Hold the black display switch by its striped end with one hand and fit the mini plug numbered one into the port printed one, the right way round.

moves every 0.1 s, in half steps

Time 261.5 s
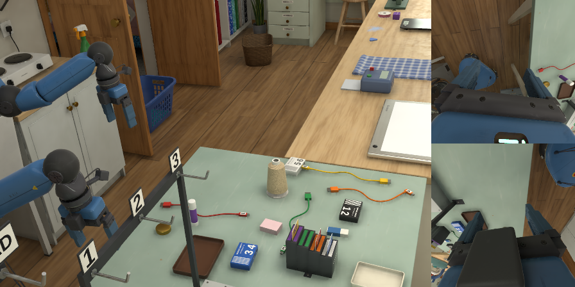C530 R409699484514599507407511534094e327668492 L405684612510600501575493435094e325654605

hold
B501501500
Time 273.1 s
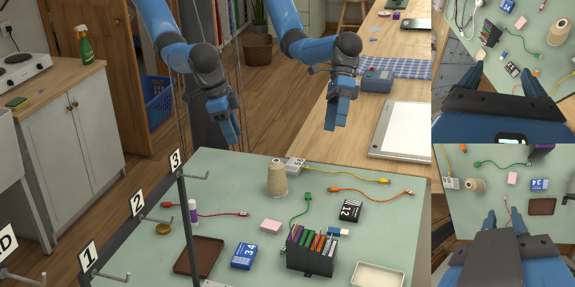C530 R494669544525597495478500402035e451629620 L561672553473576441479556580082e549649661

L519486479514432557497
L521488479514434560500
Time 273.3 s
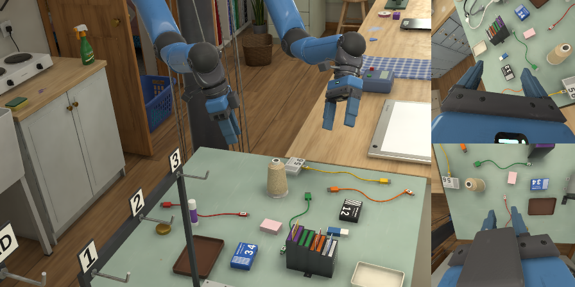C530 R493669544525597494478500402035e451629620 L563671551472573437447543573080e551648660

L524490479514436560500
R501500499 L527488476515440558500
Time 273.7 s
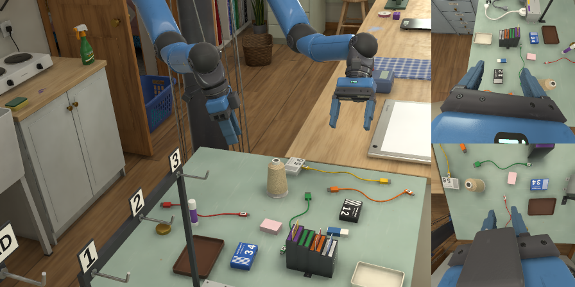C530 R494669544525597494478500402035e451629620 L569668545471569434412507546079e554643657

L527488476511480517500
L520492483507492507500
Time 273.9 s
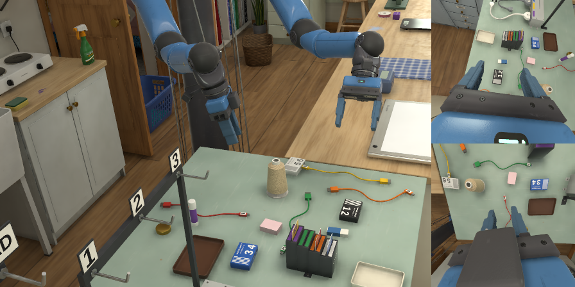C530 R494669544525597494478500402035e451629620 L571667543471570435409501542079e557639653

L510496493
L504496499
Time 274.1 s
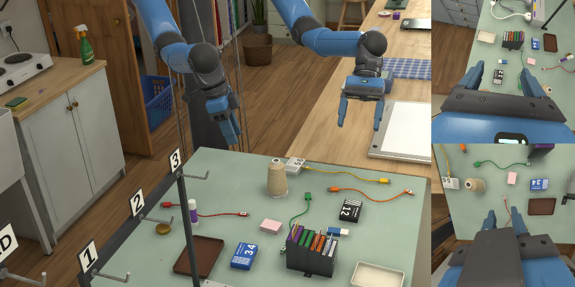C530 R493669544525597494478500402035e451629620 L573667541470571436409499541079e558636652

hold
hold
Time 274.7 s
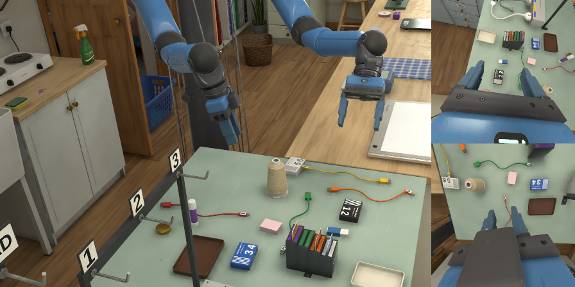C530 R493669544525597494478500402035e451629620 L573667541471571435409500541079e558636652

hold
hold
R499502501 L499502501
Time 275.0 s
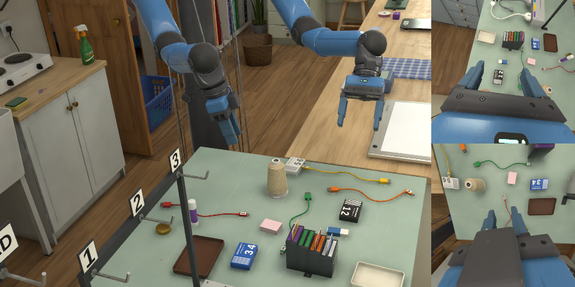C530 R493669544525597494478500402035e451629620 L573667541471571435409500541079e558636652

R499508501e499512501 L499510501e500510500
R500520500e500522500 L500520500e500520500
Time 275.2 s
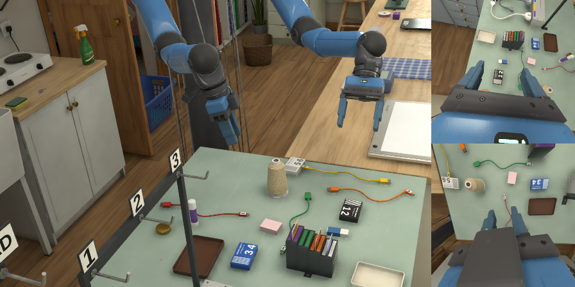C530 R493670544525597494478500402035e451630620 L572668541471570435409500541079e558637652

R500530500e500532500 L500530500e501532499
R500538500e500538500 L500536500e500538500
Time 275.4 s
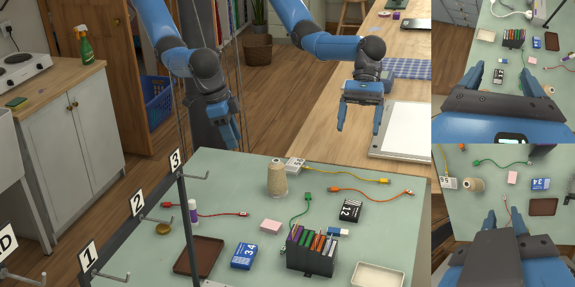C530 R493673544525597494478500402035e451633620 L572671541471571435409500541079e558641652

R500546500e499542501 L500546500e500540500
R500548500e499542501 L500548500e500540500
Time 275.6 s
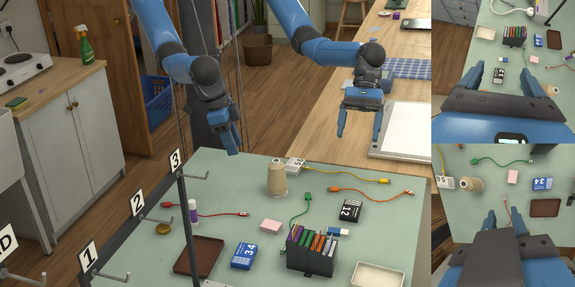C530 R493679544525597494478500402035e451638620 L572677541471571435409500541079e558645652

R500544500e499542501 L501546501e500540500
R500540500e500542500 L500540503e500540500
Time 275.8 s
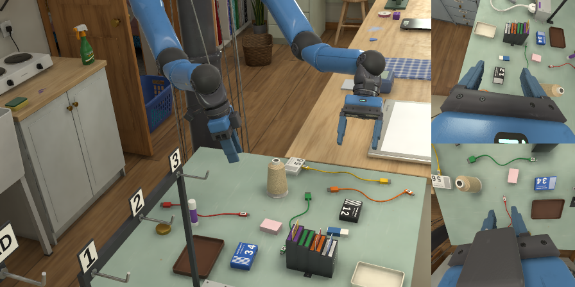C530 R493684544525597494478500402035e451642621 L573682541471571435409500541079e558650652

R500540500e500542500 L499538501e500540500
R500536500e500540500 L500536500e500540500
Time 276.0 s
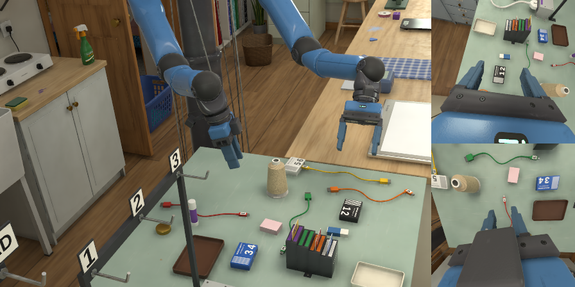C530 R493689544525597494478500402035e451647621 L572686541471571435409500541079e558655652

R500536500e500540500 L500538500e500540500
R500540500e500542500 L500540500e500540500
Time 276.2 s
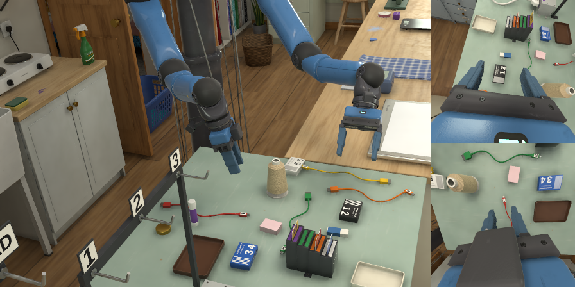C530 R493692544525597494478500402035e451651620 L573690541471570435409500541079e558659652

R501542501e499544501 L499542501e500542500
R501540501e499542501 L499540501e500542500
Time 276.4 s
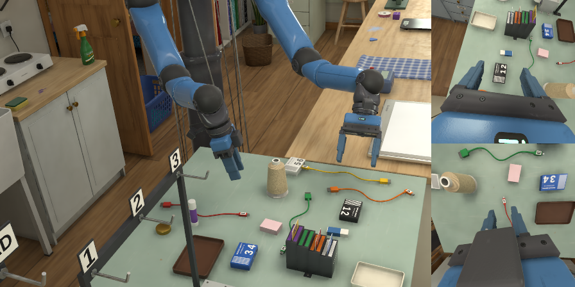C530 R493698544525597494478500402035e451656621 L572696541471571435409500541079e558664652

R499538501e500542500 L501538501e500540500
R499540501e499542501 L501540501e500540500
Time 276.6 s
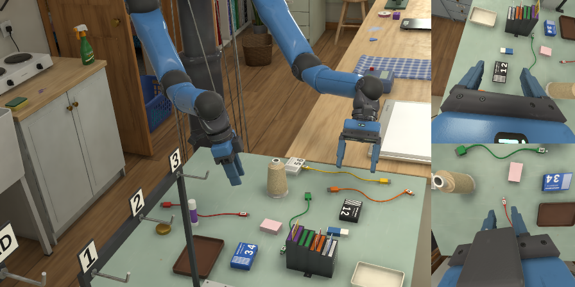C530 R494701544525597494478500402035e451661621 L572699541471571435409500541079e558668652

R500540500e500540500 L500540500e500540500
R500538500e500540500 L499538501e500540500
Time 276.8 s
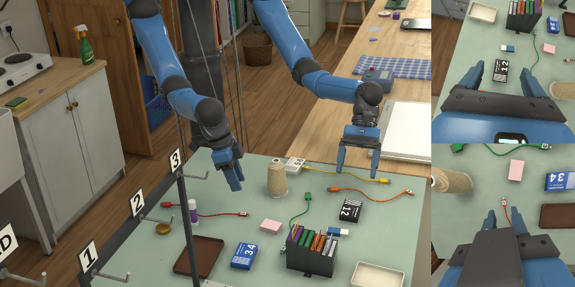C530 R493707544525597494478500402035e451665621 L573705541471571435409500541079e558673652

R500536500e500540500 L500536500e500538500
R500538500e500540500 L500538500e500538500
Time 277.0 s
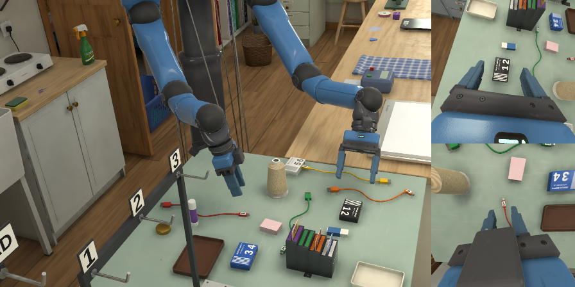C530 R493711544525597494478500402035e451670621 L573709541471571435409500541079e558677652

R500538500e500540500 L500538500e500540500
R500538500e500542500 L499538501e500540500
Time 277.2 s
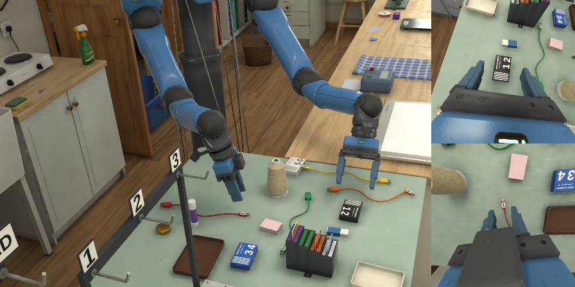C530 R493716544525597494478500402035e451674620 L573714541471571435409500541079e558682652

R499534501e500540500 L499534501e500540500
R499524501e500536500 L500524500e501534499
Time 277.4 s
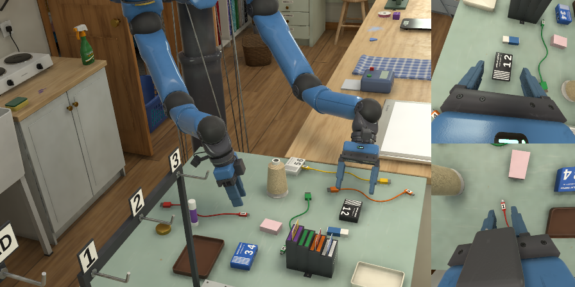C530 R493720544525597494478500402035e451679620 L572718541471571435409500541079e558686652

R500512500e500520500 L500512500e501520499
hold
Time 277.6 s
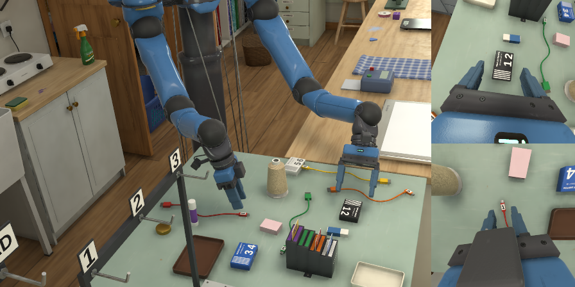C530 R493721544525597494478500402035e451681620 L572719541471571435409500541079e558689652

hold
R500502503
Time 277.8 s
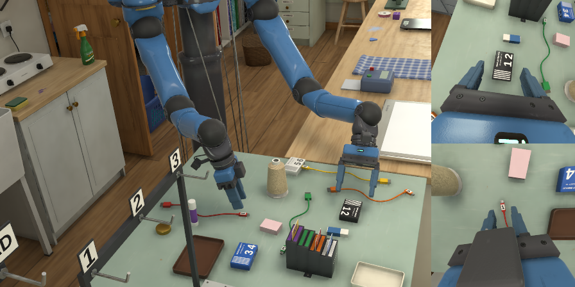C530 R493721544525597494478500402035e451681620 L572719541471571435409500541079e558689652

hold
hold
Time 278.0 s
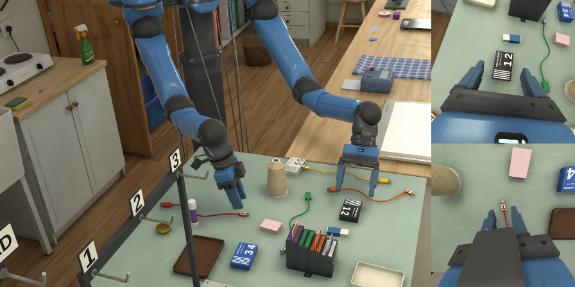C530 R493721544525597494478500402035e451681620 L572719541471570435409500541079e558689652

R500514500500500500495 L500514503500500500496
R500526503500500500492 L500526503500500500489
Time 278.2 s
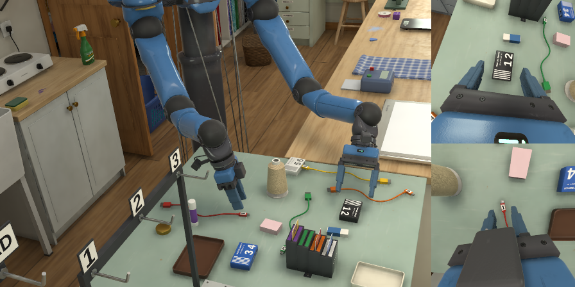C530 R493723544525597494478500402035e451681620 L572720542471571435409500541079e558689652

R500532503 L499532501
R501532501 L499532501501500499486
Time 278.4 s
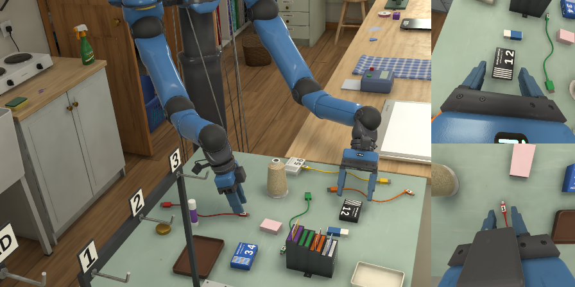C530 R493726544525597495478500402034e451682621 L572724542471571435409500541068e557690652

R501530501499502499500 L499532504
R500524503499502499497 L500526503
